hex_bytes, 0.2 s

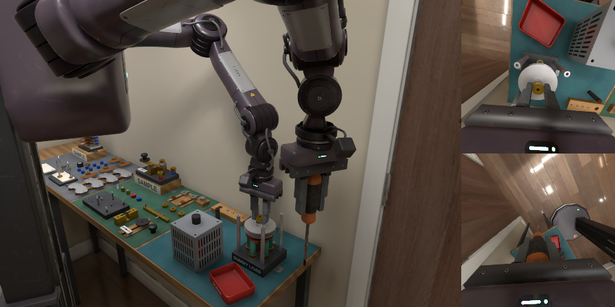R 143 313 548, 0 100 0, -94 0 -34, 29. L 76 502 818, 0 100 0, -80 0 60, 24. Base. Camera 647, 0 36 93, 100 1 0

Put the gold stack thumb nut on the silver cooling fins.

805800802800800800FF5800800800801804889A5C800800800
